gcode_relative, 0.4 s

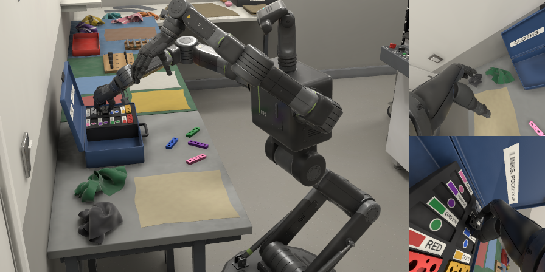R 529 -567 926, -16 -51 -85, 95 -30 0, 8, tips 15 30 124, 16 63 125, 6 45 63, -10 43 56, -22 42 50. L 499 -74 1227, 0 0 -100, -100 0 0, 96, tips 15 12 123, 21 -106 124, 4 -106 125, -13 -107 122, -28 -104 102. Base. Camera 1084 1467 1808, -40 -80 -44, -89 45 -1

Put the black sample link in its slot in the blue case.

T1 G91 G1 X0.0 Y0.0 Z0.0 A0.0 B0.0 C0.0 S7.9
T1 M100 (thumb) -0.2 -10.7 2.5
T1 M100 (index) -0.3 10.4 2.7
